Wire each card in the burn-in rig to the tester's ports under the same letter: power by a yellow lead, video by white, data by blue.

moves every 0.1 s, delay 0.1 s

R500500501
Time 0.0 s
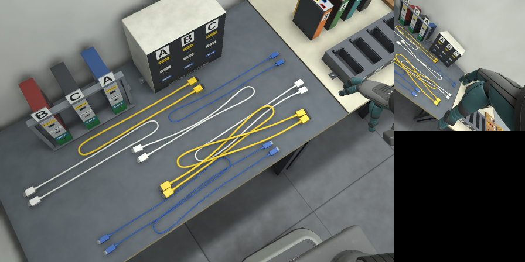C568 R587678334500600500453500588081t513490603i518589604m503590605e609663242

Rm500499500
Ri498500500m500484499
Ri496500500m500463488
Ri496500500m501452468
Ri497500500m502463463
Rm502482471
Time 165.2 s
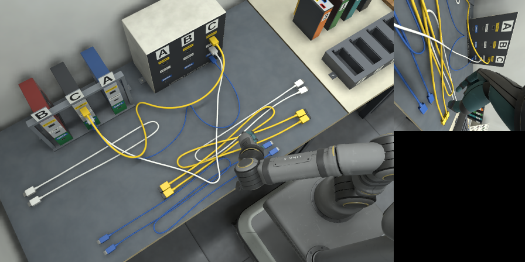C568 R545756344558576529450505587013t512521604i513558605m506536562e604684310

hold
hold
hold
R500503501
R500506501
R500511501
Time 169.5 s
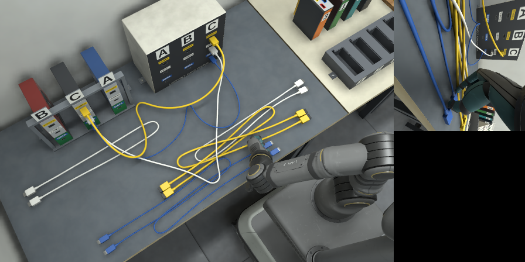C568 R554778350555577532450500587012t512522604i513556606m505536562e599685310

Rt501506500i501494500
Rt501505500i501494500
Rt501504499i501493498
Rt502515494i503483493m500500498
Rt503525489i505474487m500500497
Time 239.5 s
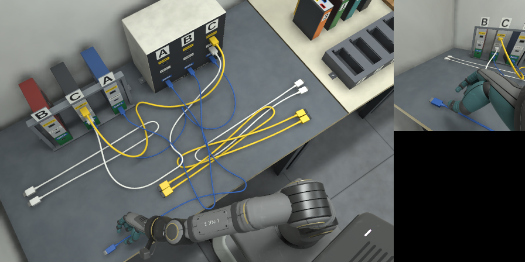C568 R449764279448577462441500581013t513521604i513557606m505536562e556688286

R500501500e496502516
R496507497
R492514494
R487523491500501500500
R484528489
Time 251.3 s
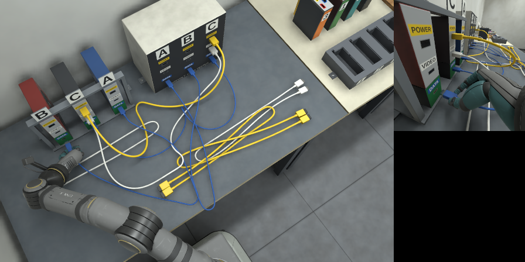C568 R403769343465575556585501552005t515526605i513549605m506538552e468713276

R501500500t500515495
hold
R499500502501498499500
R498499504501495498500
R498499504501495498500
hold
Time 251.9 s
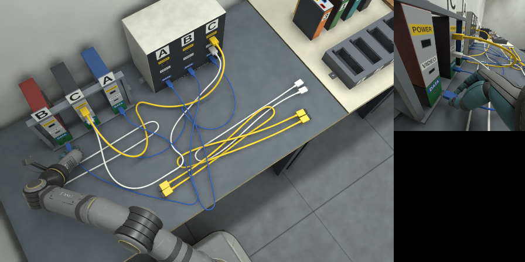C568 R402769343464575556585500553005t514526605i513549605m506538552e468712276

hold
hold
R499499502
R499499504
R498499506
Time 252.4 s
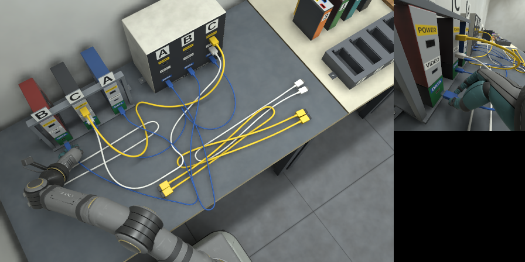C568 R402769344464575555583499556005t514526605i513549605m506538552e468712276

R498499506
R498499506
R497500506
R498500505
R498500505
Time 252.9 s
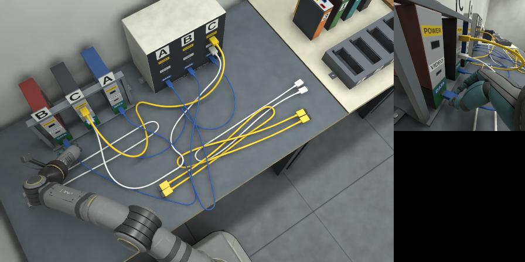C568 R401769346464575555583499556005t513526605i513549605m506538552e467714277

R498500504t503517495i503484494
Rt503520493i503482492
R499500503t504522492i504479491
Rt505524490i503476488
Rt505526488i500473485
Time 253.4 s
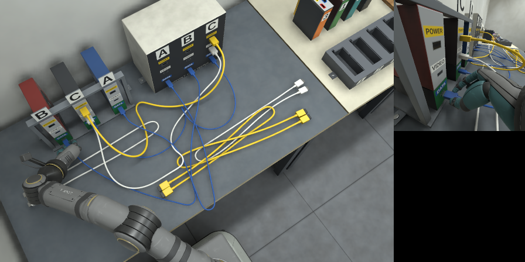C568 R400769347464575555583499556004t512527605i517549606m506538552e467715277

Rt507529487i505471484
hold
R499500502t508533484i507468481
R498500502t508534482i507468480
R496500502t508535482
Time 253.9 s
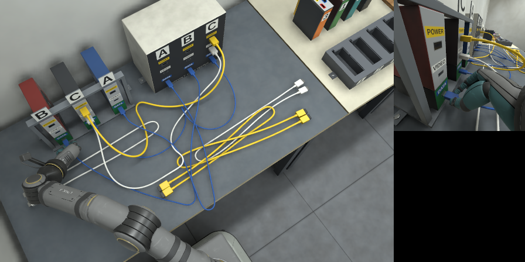C568 R400769347464575555583499556004t512527605i513549605m506538552e467715277

R495501503
R494501505
R494501507
R494500508
hold
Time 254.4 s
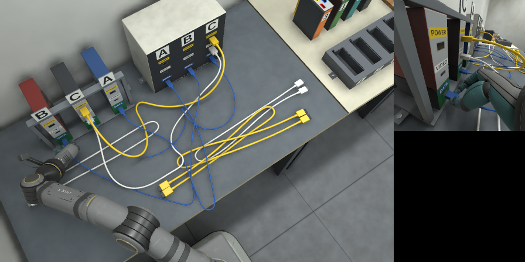C568 R399769347464575555583499555003t512527604i513549605m506538552e466717277

R496500507
R497502507t505534482
R497504507
R497506507
R497507507
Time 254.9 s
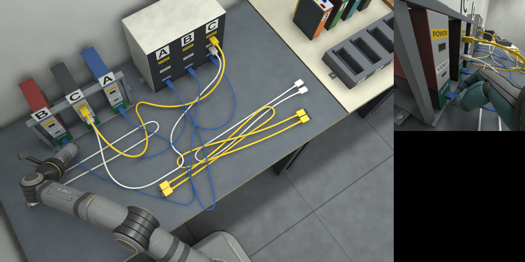C568 R399769348464575555583499555003t510528604i513550605m506538552e465718277

hold
R496502506
R496499506
R495498506
hold
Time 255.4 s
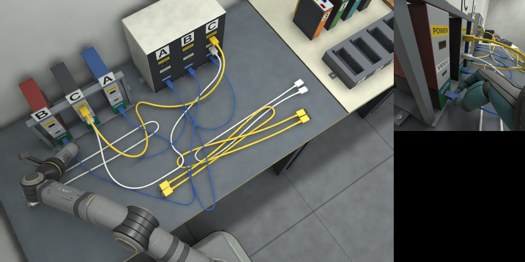C568 R399769348464575555583499555002t509529604i513551606m506538552e465718277

R496501505
R497505505
R497506505
hold
R497503504
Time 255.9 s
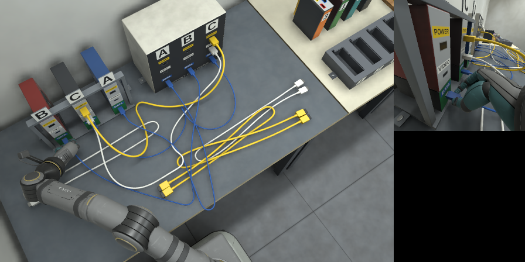C568 R399769349464575555583499555002t508530603i513551606m506538552e465718278

R496500504
R496499503
hold
R498500501
R501500499
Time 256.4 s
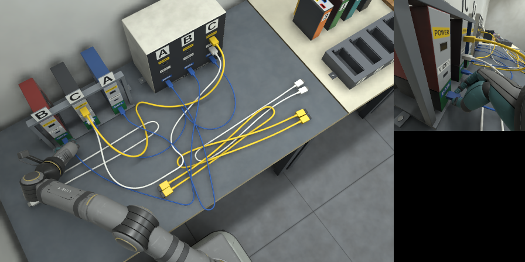C568 R399769349464575555583499555002t508530603i513551606m506538552e465718277

R502500498
R502500499
hold
hold
Rt505526488i505471485
Rt504519493i504477490m500501499
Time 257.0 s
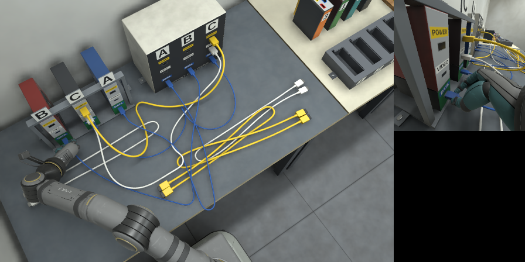C568 R399769348464575555583499556002t510529604i513551606m506538552e466717277

Rt503512497i502485495
Rt501504499i501495499m500500499
Rt500501500i500501500m500499501
Rt500500499i500501500
Rt500499499i500501499
Rt500498499i500501499
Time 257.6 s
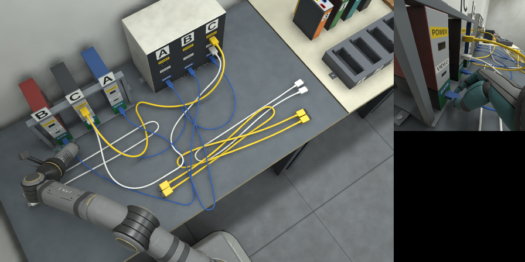C568 R399769348464575555583499556006t510527604i513553606m506537552e466716277

Rt501495500i500505500m500500501
Ri499505500m500499505
Rt502496501i500503500m500499507
Rt502498501i499500500m500499507
Ri500499500m500500505
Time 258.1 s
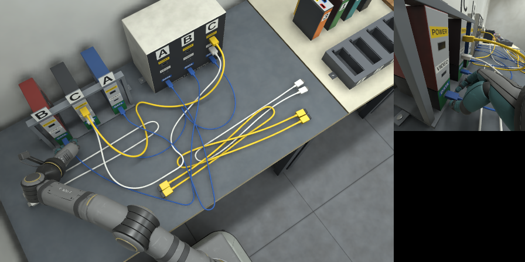C568 R399769348464575555583499556012t511522604i513558606m506536557e466717277

Rt501500500m500500502
Rm500500502
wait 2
R503500499
R505501496499501499500t500502500i500496499
R507502493t500504500i500494500
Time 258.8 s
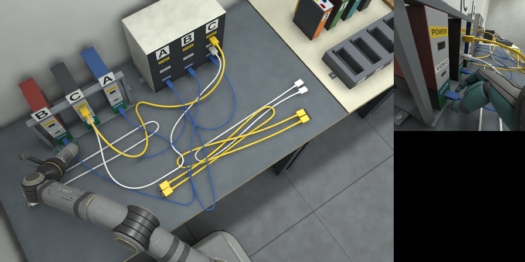C568 R399769348464575555583499556012t513522604i513557606m506536562e466716277

R508502492498501499500t500504500
Rt500504500i500495500
Rt500504500i501494500
R502500499t500504500i501494500
Rt500504500i501494500
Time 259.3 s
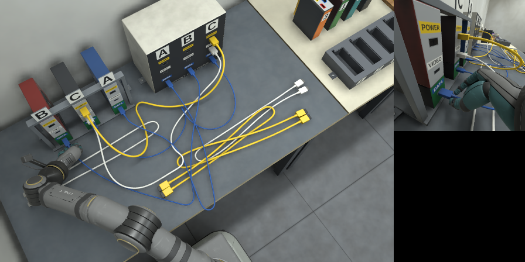C568 R401770345465576554583499555003t513527604i513549606m506536562e467714276

Rt500504500i501494499
Rt500504500
Rt500503499i500495498
Rt501511496i502488495m500501498
Rt501517493i503481492m500500497
Rt502519492i504480491
R499499501m500500497
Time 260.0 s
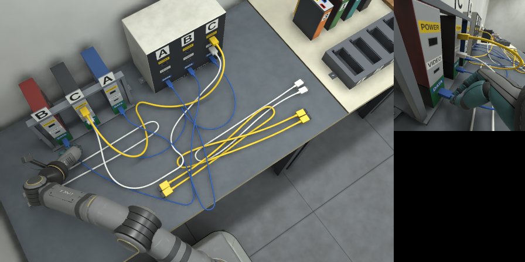C568 R402770345465577554583499555000t513531604i514544605m506536560e467714276

R498499503m500500497
R496499504
R494500506m500500497
R494500506
R494500506
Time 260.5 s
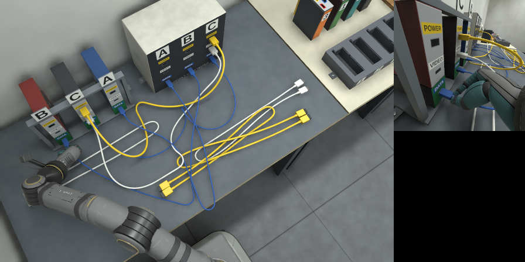C568 R401770345465577554584499555000t511531604i514544606m506536556e467715276

Rm500500498
R497500505500500501500
R499501502
R500501500m500501499
R501500500
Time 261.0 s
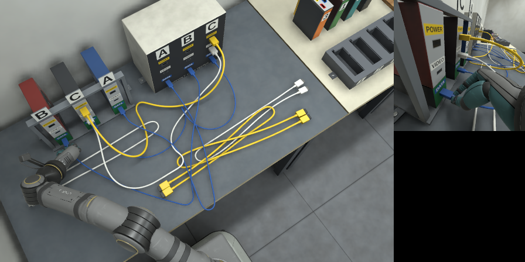C568 R400769346465577554584500554000t511531604i514544606m506536554e466716277

R500500500
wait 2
Rt502515494i503483492
Rt502505498i501495497m500499504
Rt501492500i499510499m500498506
Rt501488501i499515500m500500506
Rt501487501i499516500m500500504
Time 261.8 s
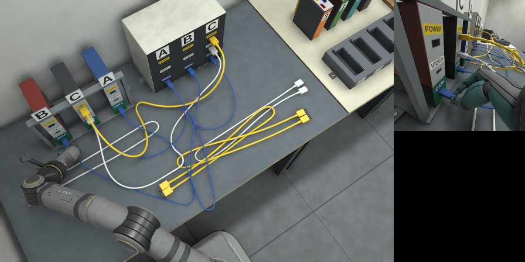C568 R400770345465577554584500555000t512530604i514546605m506536556e466715276

Rt500492500i499511500m500500503
Rt500497500i500503500m499500502
Rm499500502
hold
Ri500499500
hold
R502498500
R503495498
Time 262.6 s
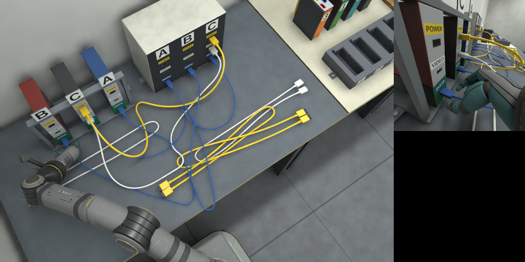C568 R400770345465576554584500555017t513519605i513560605m505536562e466715276

R506491494
R508484489
R510475483
R510467481500498500500
R507461480500494500500
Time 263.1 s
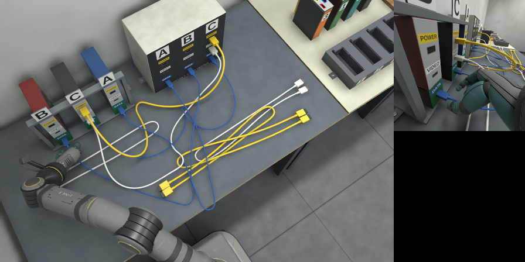C568 R402766343465576554584500555017t513519605i513560605m505536562e469711275

R503459484500489500500
R499459488500484500500
R496459492500480499500
R494461493500477499500
R493461494500475500500
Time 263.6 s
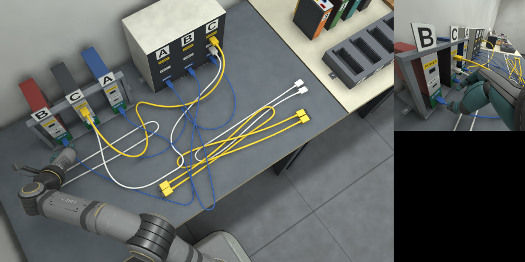C568 R403750336457576548574500567017t513519605i513560605m505536562e477700270

R493462495500474500500
R492464495500474500500
R490469492500474500500
R486476489500474500500
R482484486500475500500
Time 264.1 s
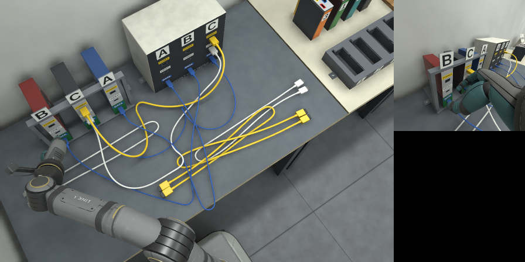C568 R399736333444577531547499588017t513519605i513560605m505536562e488693266

R480494486500475500500
R480505486500476500500
R483515489500475501500
R487523491499475501500e508501511
R490530494499475500500
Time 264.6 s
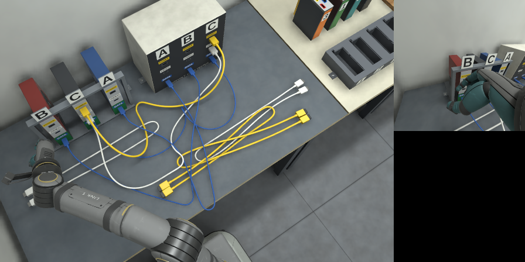C568 R391734326437577510514499599017t513519605i513560605m505536562e491691266

R492534495499474500500
R492537496500474500500
R492537496500474500500
R492538497500474500500
R492537497500474501500
